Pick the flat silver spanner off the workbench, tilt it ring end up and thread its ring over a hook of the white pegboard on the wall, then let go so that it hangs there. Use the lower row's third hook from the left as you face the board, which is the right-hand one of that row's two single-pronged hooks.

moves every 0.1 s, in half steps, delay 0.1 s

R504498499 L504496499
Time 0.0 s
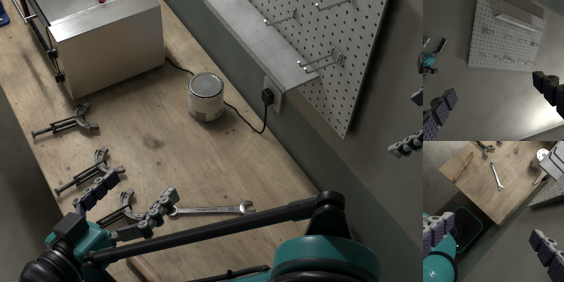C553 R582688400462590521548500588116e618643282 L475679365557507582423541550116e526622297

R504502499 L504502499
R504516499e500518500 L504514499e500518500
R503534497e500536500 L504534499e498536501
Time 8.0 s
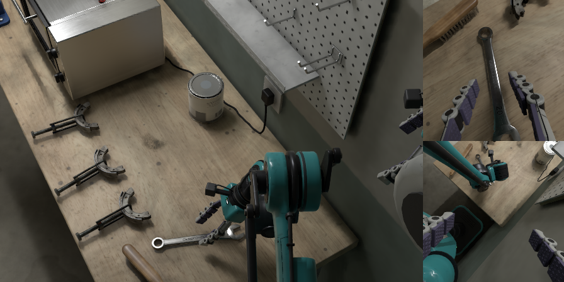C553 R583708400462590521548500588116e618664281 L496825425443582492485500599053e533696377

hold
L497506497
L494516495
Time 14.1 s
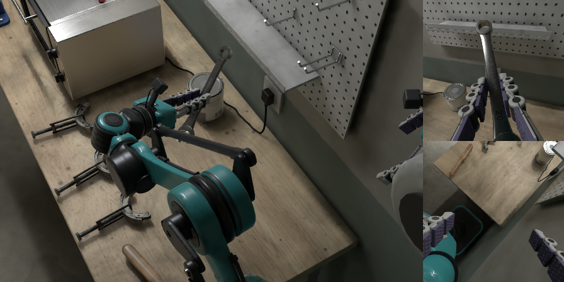C553 R582708400462590521548500588116e618664281 L493740464568534566573483434020e500667347

L527410527534540502500
L540408534528532502500
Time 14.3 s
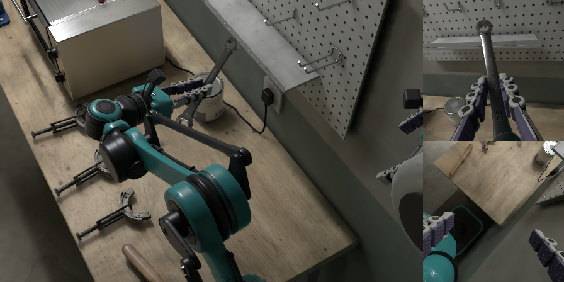C553 R582708400462590521548500588116e618664281 L494733466575529560565490424020e499669348

L552410540521522500500
L560434540513512500500
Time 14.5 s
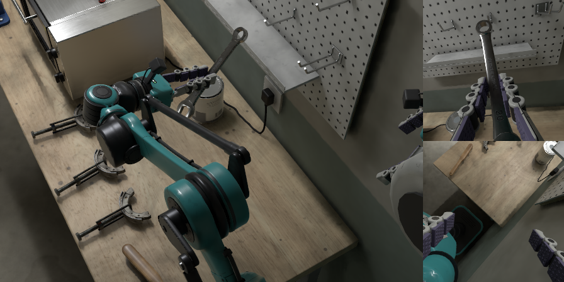C553 R582708400462590521548500588116e618664281 L497727469580525555558496418020e499671351

L559460534
L543482522
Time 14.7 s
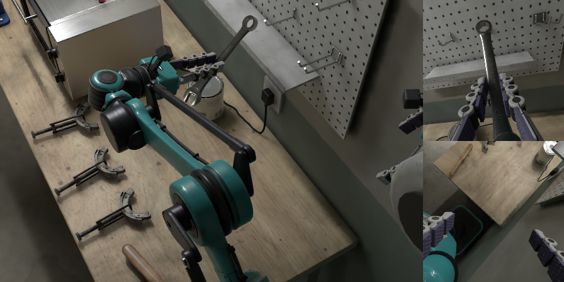C553 R582708400462590521548500588116e618664281 L500722471581524553555499417020e500672352

hold
hold
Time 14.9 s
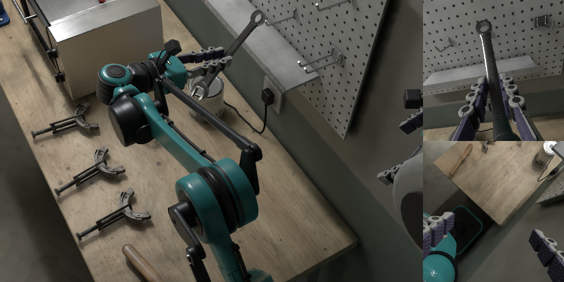C553 R583708400462590521548500588116e618664281 L505720474582523553555500416020e502672353

hold
hold
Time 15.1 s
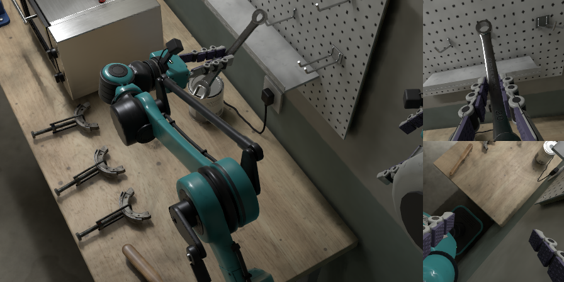C553 R582708400462590521548500588116e618664281 L505720475582523553555500416020e502672353

hold
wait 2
L503496497
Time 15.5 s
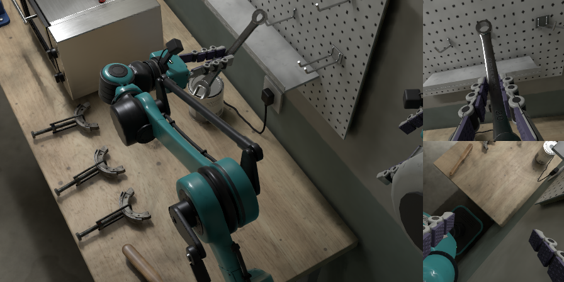C553 R582708400462590521548500588116e618664281 L506720475582523553555500416020e503672353

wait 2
L509502501
L517508507501500497500
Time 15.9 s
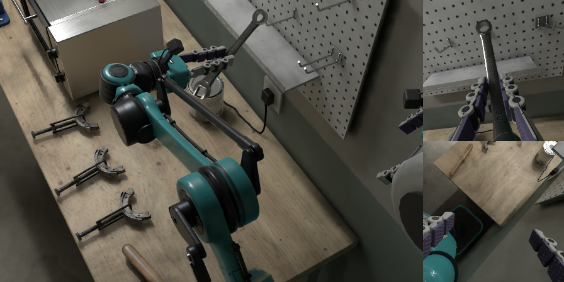C553 R582708400462590521548500588116e618664281 L506720475582523553555500416020e503672353

L522518510
L523526512503502495500
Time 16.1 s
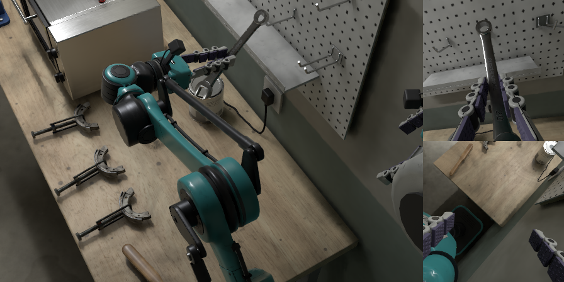C553 R582708400462590521548500588116e618664281 L507721475582522553555500416020e503672354

L523532512506502492500
L521534512509502487500
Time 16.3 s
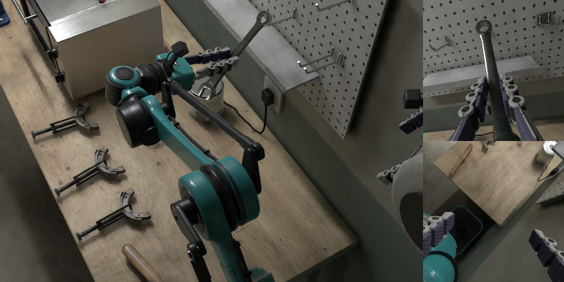C553 R582708400462590521548500588116e618664281 L509724476582521553554499416020e503673355

L521534512510502484500
L521534512512504479500
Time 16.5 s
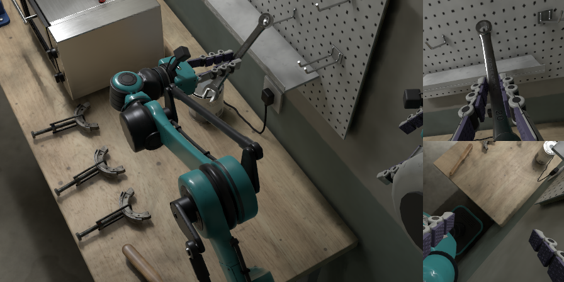C553 R582708400462590521548500588116e618664281 L510727478583517553554499416020e503676357

L521532512514504479500
L523532512516504476500
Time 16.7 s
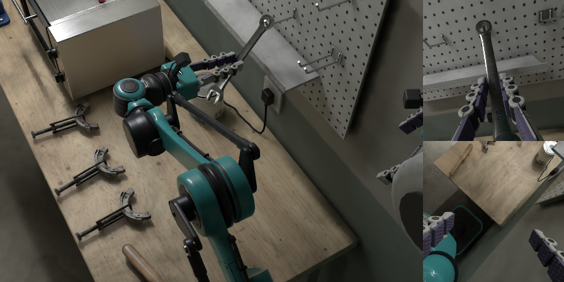C553 R582708400462590521548500588116e618664281 L512730479584511553553499415020e502679359

L523532514515504474500
L525530513515504474500
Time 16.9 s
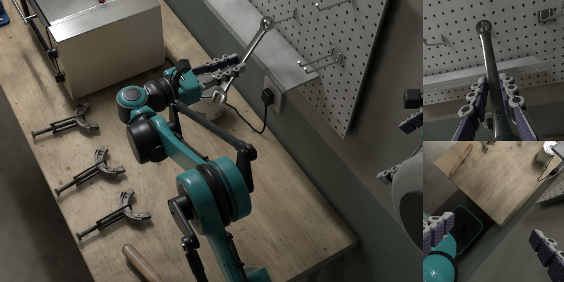C553 R582708400462590521548500588116e618664281 L513732480585503552552500415020e501684362

L526528515517504474500
L526526515517502474500
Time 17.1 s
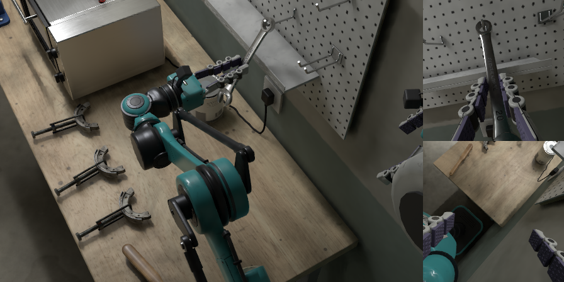C553 R582708400462590521548500588116e618664281 L515735482586495551551499414020e501689365

L524522511516502476500
L521516508512502479500
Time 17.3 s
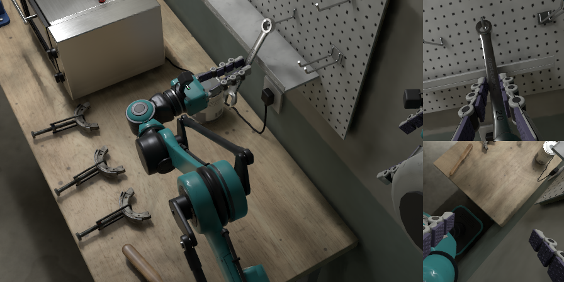C553 R582708400462590521548500588116e618664281 L517737483586489550550500414020e501694368

L514508504
hold
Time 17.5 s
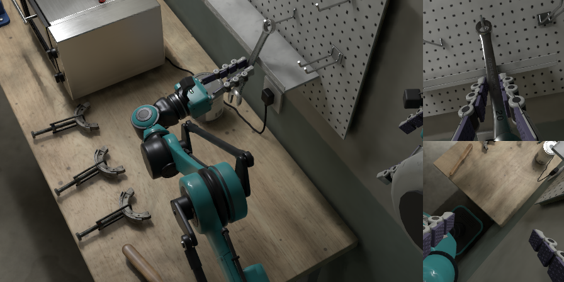C553 R582708400462590521548500588116e618664281 L519739484585480549550500413020e501699371

hold
hold
